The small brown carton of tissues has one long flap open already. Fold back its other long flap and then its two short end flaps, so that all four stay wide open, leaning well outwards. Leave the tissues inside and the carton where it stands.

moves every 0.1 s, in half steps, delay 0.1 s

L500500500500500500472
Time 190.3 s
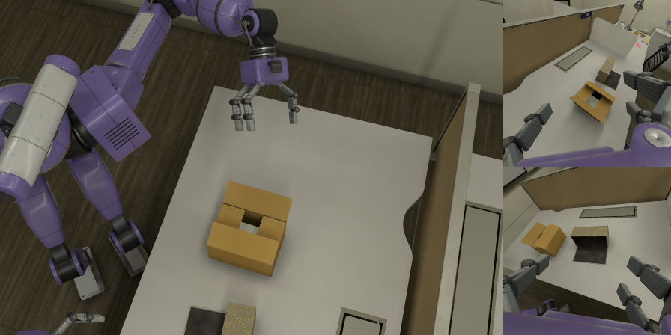C562 R417828314576563519488542410128e316852320 L510814443510557419415463463128e443809543

L500504494502504496500
L499510484507508488500
L498518470515514475500
L494528456520524463500
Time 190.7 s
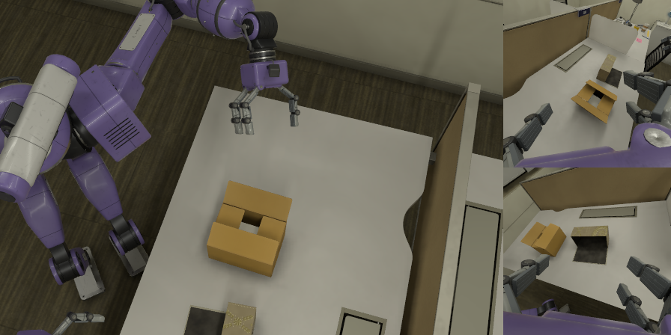C562 R417828314576563519488542410128e316852320 L509816439511561421409474467124e445808542

L491536448526530457500
L493540446528534454500
L493542446530538456500
L491544446530538458500
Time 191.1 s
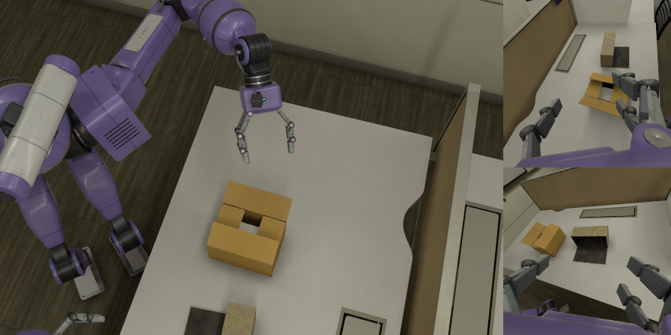C562 R417828314576563519488542410128e317852320 L508824428514572432401511491100e454805537

L491544446530540460500e558498463
L493544448530542462500e562500457
L495544448530542464500
L495546450532544466500
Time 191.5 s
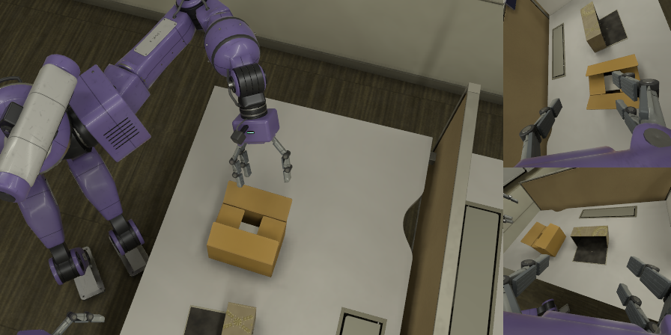C562 R417828314576563519488542410128e316852320 L506833418517580443409535523100e464804530

L493548450532546468500e559488441
L495548450532546470500e561498437
L499546452531546472500
L502546454531546474500
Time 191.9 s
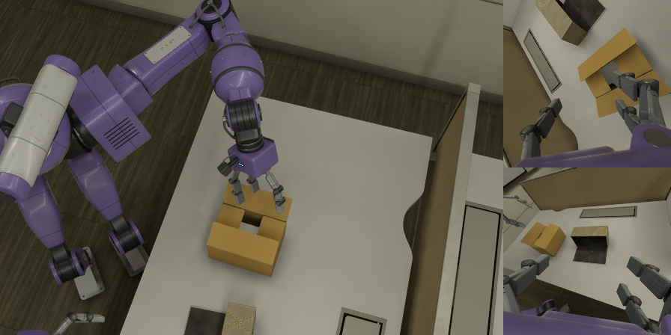C562 R417828314576563519488541410128e317852320 L506845405520589459438544565100e480800513

L502538464525538481500
L503526474517526487500
L501516488510514493500
hold
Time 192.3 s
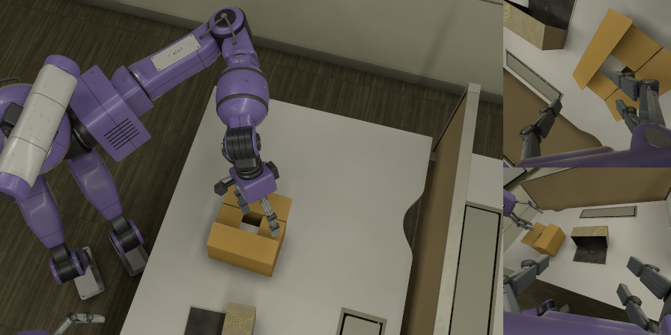C562 R417828314576563519488542410128e316852320 L506851399522592468459538583100e486797503

L500500500
L500498500500500500500
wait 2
L500506498
L498518496500502500500
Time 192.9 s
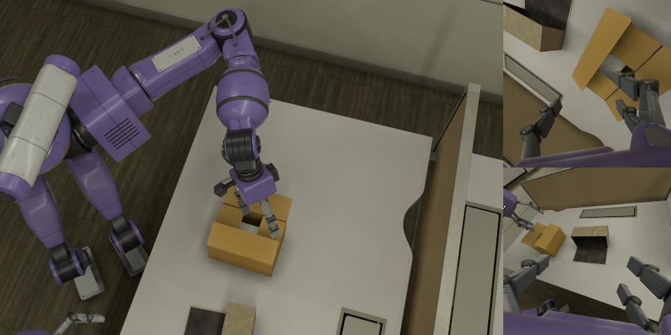C562 R417828314576563519488542410128e316852320 L506851399522592468459538583100e486797503

L495534488
L493550480
L491554478
L491546480e513510479
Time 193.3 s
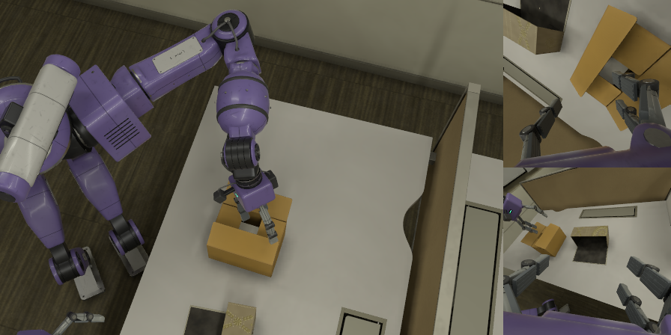C562 R417828314576563519488542410128e317852320 L505860396521592468460538583100e488797499

L493528482e511510483
L493506480e509502483
L493490480
L493480480
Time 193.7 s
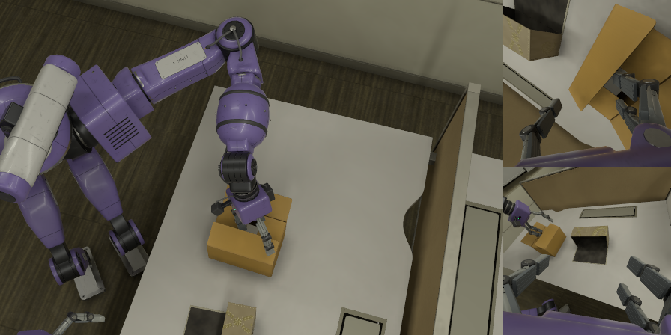C562 R417828314576563519488542410128e316852320 L503864392521592468460538583100e490798495

L491472474
L488466465502500500500
L486470455
L485480451504500502500
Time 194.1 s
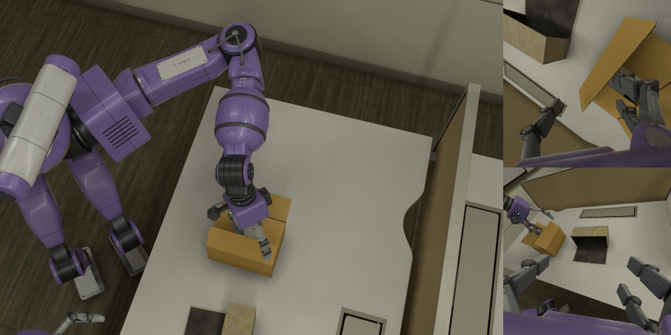C562 R417828314576563519488542410128e317852320 L501858385521593469460537584100e493796487

L483494453
L486506457502500502500
L486516461
L488524465502500500500
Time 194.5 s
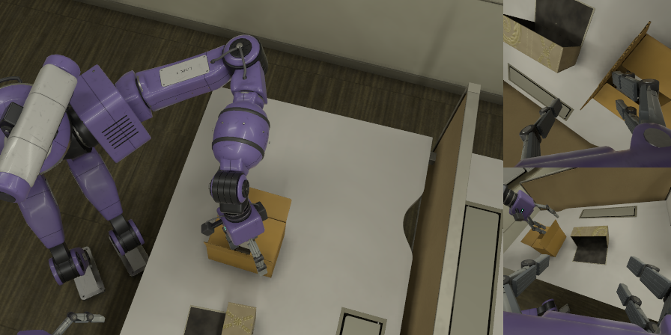C562 R417828314576563519488542410128e316852320 L498858375520594471459535585100e496794475

L490532470
L493536476
L493530484
L496522492
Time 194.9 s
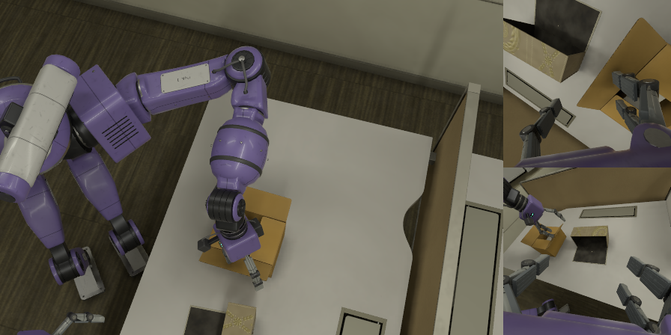C562 R417828314576563519488542410128e316852320 L496865369520594472459534585100e496793468

L500504500498498502500
L503484510500492502500
L507472520500482502500
L509470528498472504500
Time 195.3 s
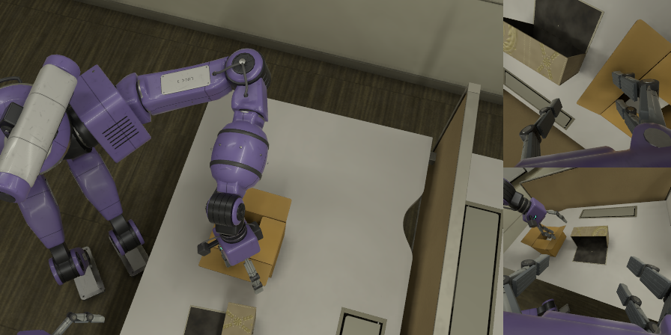C562 R417828314576563519488542410128e316852320 L496864370520594473455534583100e496793470

L512476535496468506500
L514482539498468506500
L516490541498466504500
L516496543498466504500
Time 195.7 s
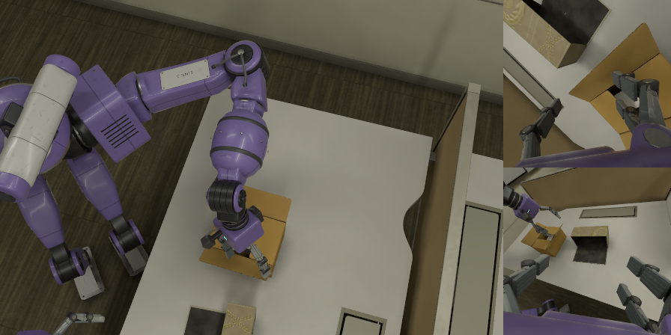C562 R417828314576563519488542410128e316852320 L499859378523594476436533569100e495794477

L514500543498468504500
L516502543498468502500
L516506543496466502500
L514510541496466502500
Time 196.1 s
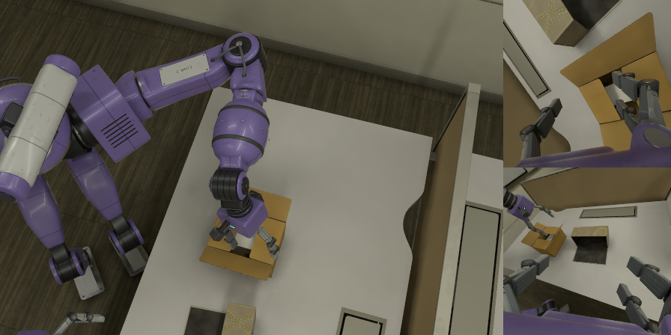C562 R417828314576563519488542410128e316852320 L502859387526594480420533550100e494796484

L512510535498472502500e493502524
L509508526498480502500e493496516
L505504514500488502500
L502502506500496500500
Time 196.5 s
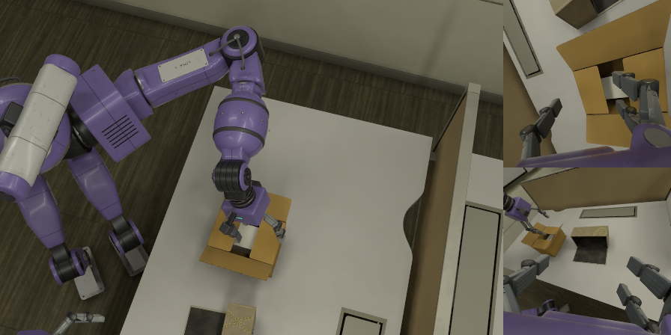C562 R417828314576563519488542410128e316852320 L504861394528595483411532532100e493796488

hold
hold
L500504498
L506518496500498498500
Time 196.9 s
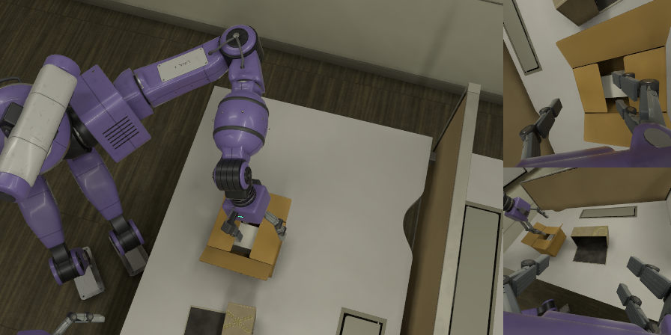C562 R417828314576563519488542410128e316852320 L505861395528594483411532532100e493796489

L514534493500496496500
L520546493498498496500
L522550493498500494500
L522542493498500494500
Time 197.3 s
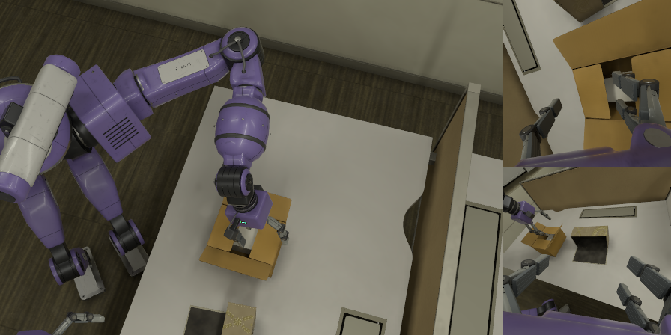C562 R417828314576563519488542410128e316852320 L508869393531594483411535530100e493797486

L522528493
L518512495
L514498495
L508486498
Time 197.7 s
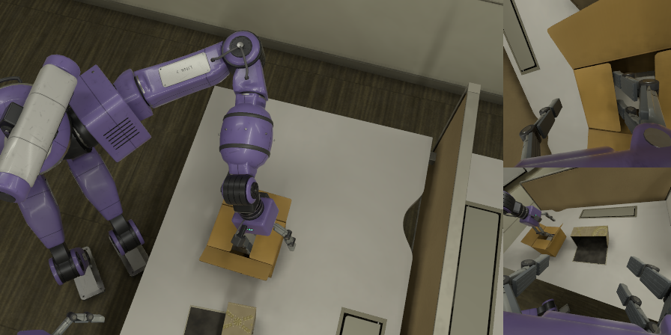C562 R417828314576563519488542410128e316852320 L512874392533593483412537530100e494797484

L504478498500500498500
L506468498
L510462497
L518458495
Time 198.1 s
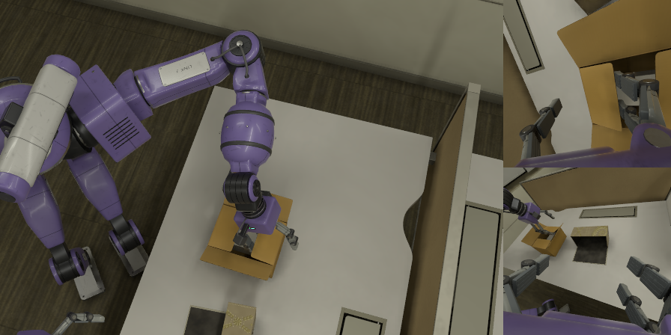C562 R417828314576563519488542410128e316852320 L514868391534592482412538530100e494797485

L524456491500500498500
L533460488
L541468486
L543478486500500498500
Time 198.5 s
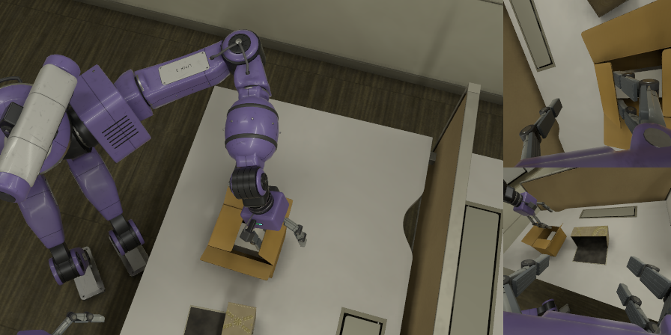C562 R417828314576563519488542410128e316852320 L518860390534592482412538530100e494796484

L541488486
L541498488
L541506488498500498500
L537518488
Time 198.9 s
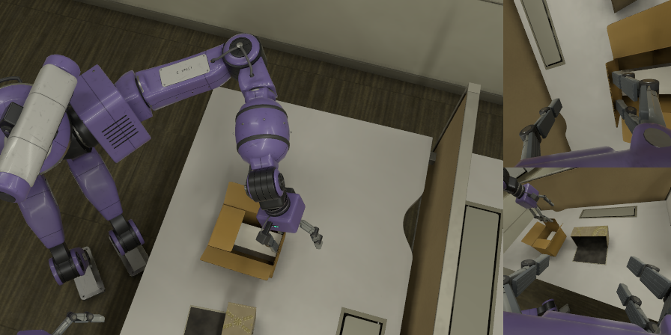C562 R417828314576563519488542410128e316852320 L528857386535592482413539530100e495796481

L533526488500500496500
L528532491
L520534493
L512526497
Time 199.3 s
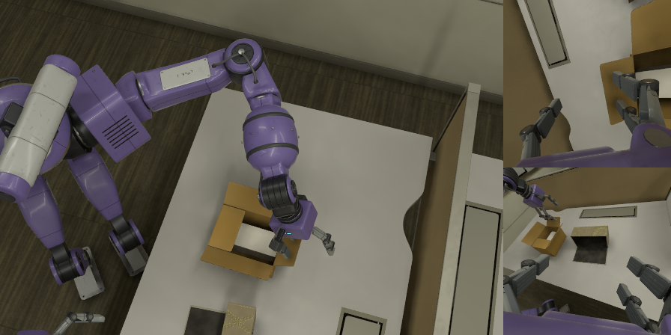C562 R417828314576563519488542410128e316852320 L535863384536592482413540530100e496795477

L502514500
L484492507500500504500
L463474514503500510500
L435468524505500518500
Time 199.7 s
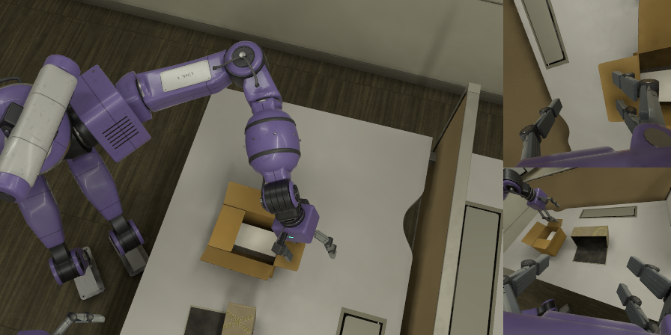C562 R417828314576563519488542410128e316852320 L534865385534592482412538530100e495795478

L412472533507500526500
L400482535510500532500
L396492536510500534500
L396502538510500532500e493496520
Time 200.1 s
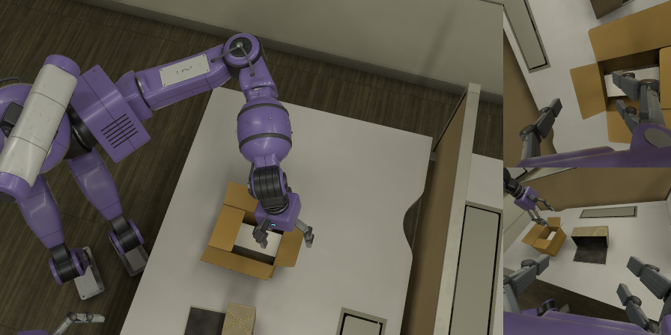C562 R417828314576563519488542410128e316852320 L515859391516598487407519531100e494797483

L396506538510500532500
L396510540512500533500
L402512535512500531500
L423512528509500526500
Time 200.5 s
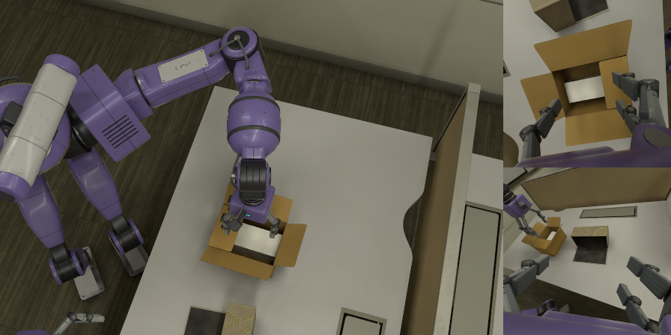C562 R417828314576563519488542410128e316852320 L493861400494600494405496532100e493796488

L447508519505500518500
L473504511503500510500
L490502505
hold
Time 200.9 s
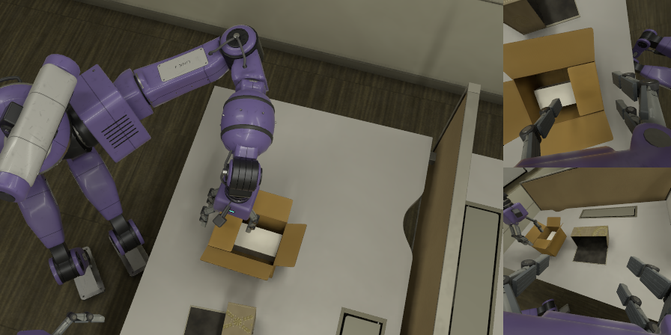C562 R417828314576563519488542410128e316852320 L483862403484599497406485532100e493797489

hold
L502518498502500508500
L500536500505500516500
L494546502507500520500
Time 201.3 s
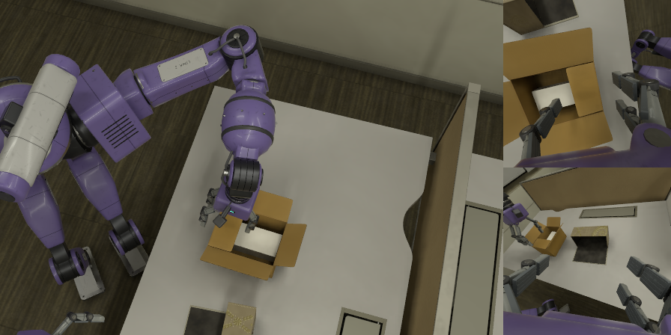C562 R416828314576563519488542410128e316852320 L483865403479598499407481531100e493797487

L486548505507500520500
L482538505505500516500
L482526507505500512500
L482512507
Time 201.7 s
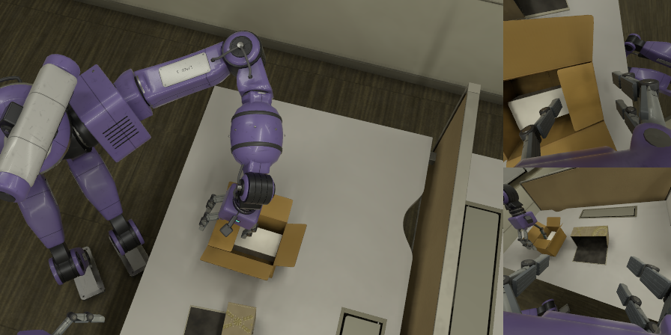C562 R417828314576563519488542410128e316852320 L480874404466594504411467530100e494797483

L486498505500500502500
L492486502
L496478500
L494470502
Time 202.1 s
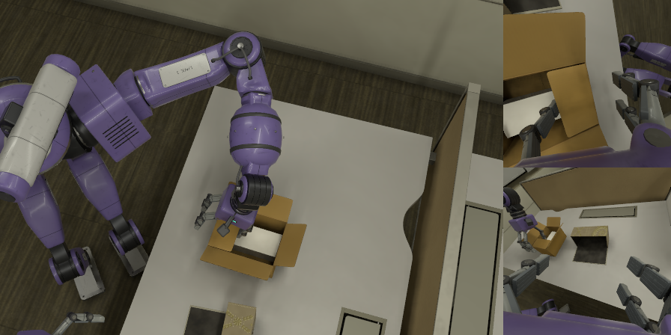C562 R417828314576563519488542410128e316852320 L478874405465593504411465530100e494797484

L490464505
L482458507
L474456507498500500500
L465460512e493498516
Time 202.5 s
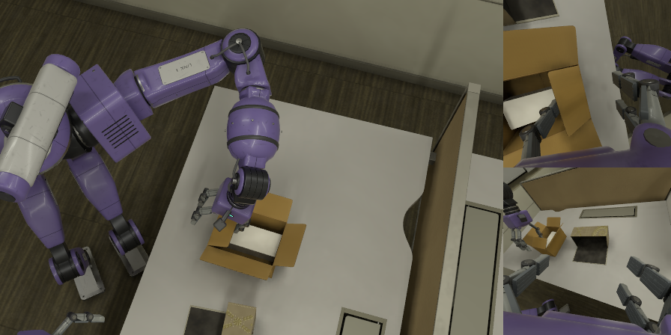C562 R417828314576563519488542410128e316852320 L475865406465594504411465530100e493797488

L457466514e493496516
L457478514500500502500
L459488512
L459500514
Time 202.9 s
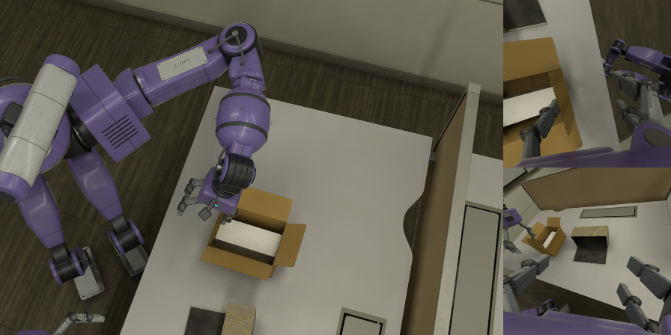C562 R417828314576563519488542410128e316852320 L466858409465594503411466530100e492797492

L459508514
L461518512498500502500
L467526512
L474530509
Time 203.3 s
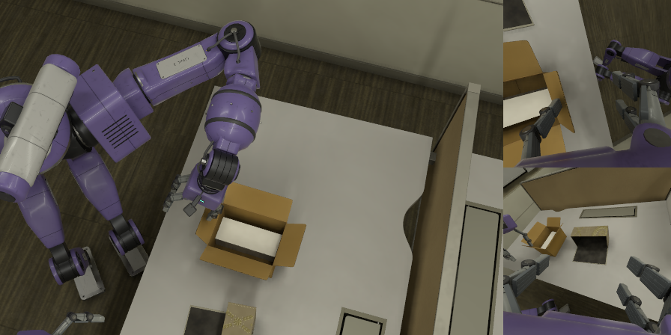C562 R417828314576563519488542410128e316852320 L457861412464593502411466531100e491798494

L480530507
L488524505
L494516502
hold
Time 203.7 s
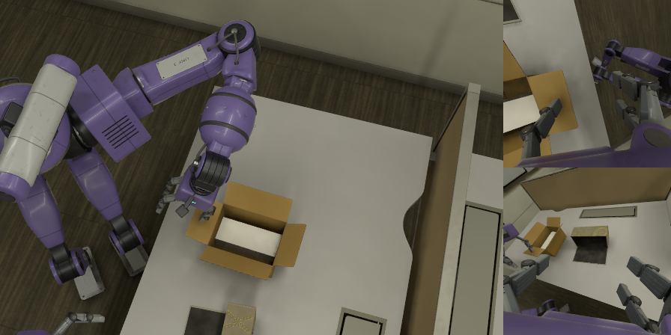C562 R417828314576563519488542410128e316852320 L453867413464593502411465531100e491798494

L500502500
hold
hold
hold
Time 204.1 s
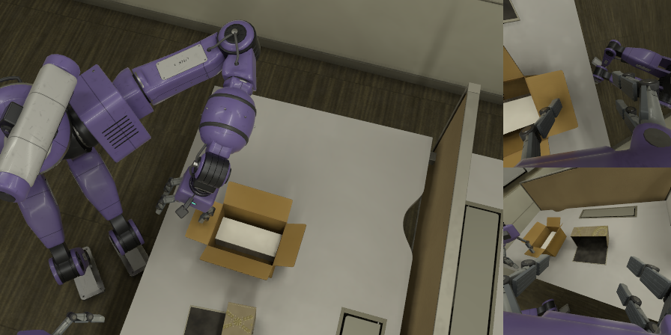C562 R417828314576563519488542410128e316852320 L453867413464593502411465531100e491798494

L506480498500498498500
L514460493500498492528
L525446485495498482500
L535438478493498474500
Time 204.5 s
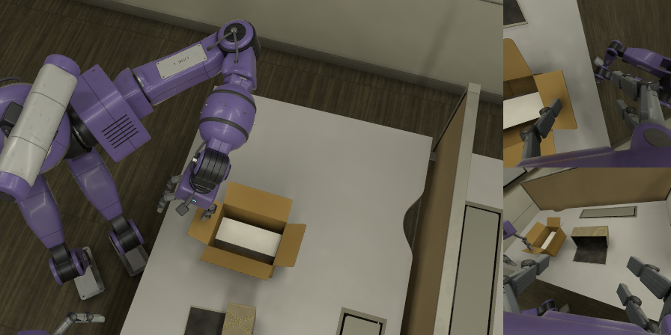C562 R417828314576563519488542410128e316852320 L455862412468595501410469530100e491798494

L543436474493498472500
L547440471492498470500
L550446467492498468500
L552448465492498468500
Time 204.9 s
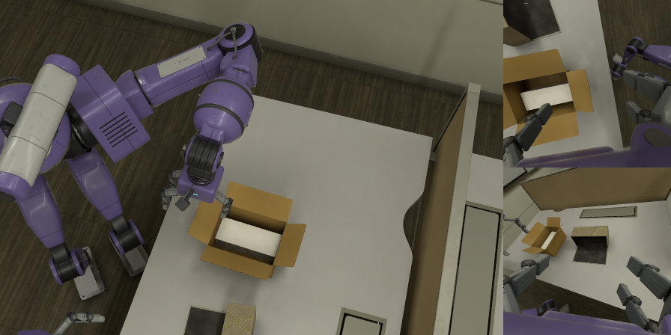C562 R417828314576563519488542410128e316852320 L466846405492599493405495529128e492797490

L554450463492498470500
L552454465493496472500
L543464472493498476500
L529476480495498482500
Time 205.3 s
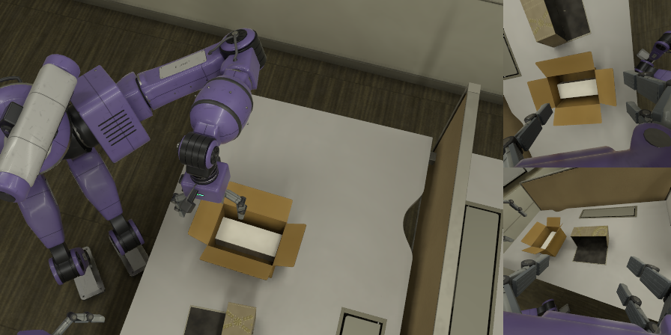C562 R417828314576563519488542410128e316852320 L476837399511599489405513527128e493795485

L516488491
hold
hold
hold
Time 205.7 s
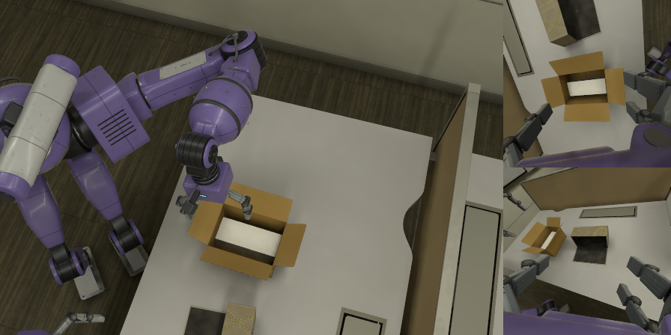C562 R417828314576563519488542410128e316852320 L479835397516598487405519526128e494794483

hold
hold
hold
hold
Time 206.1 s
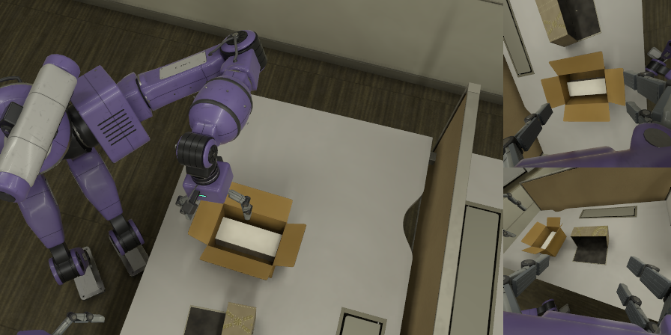C562 R417828314576563519488542410128e316852320 L479835397516598487405519526128e494794483

hold
hold
hold
hold
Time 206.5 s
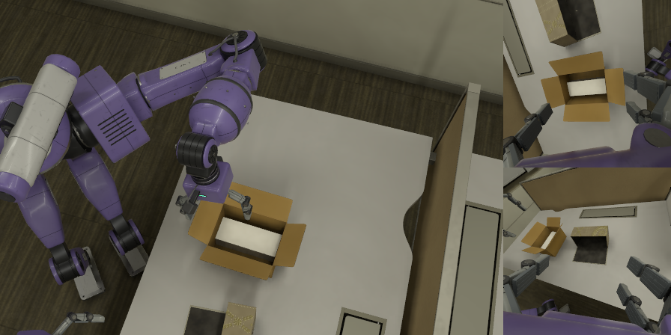C562 R417828314576563519488542410128e316852320 L479835397516598487405519526128e494794483

done
